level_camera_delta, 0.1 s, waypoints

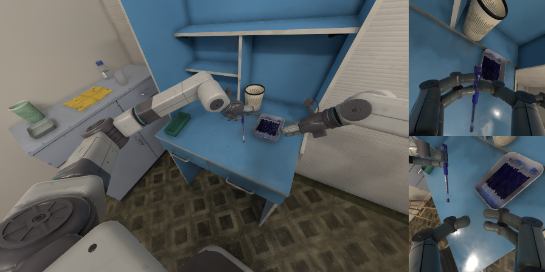R 237 435 369, -54 74 40, 83 41 37, 20, tips 0 -19 130, 12 18 131, -12 18 131. L 110 423 481, 52 75 40, 85 -43 -29, 2, tips 0 10 127, 12 -10 131, -12 -8 131. Camera 537, -11 74 67, 99 15 0

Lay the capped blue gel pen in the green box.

R503495499500500500499t500500500i500500500m500500500 L452499523500500502498t500488494i500515490m500514488
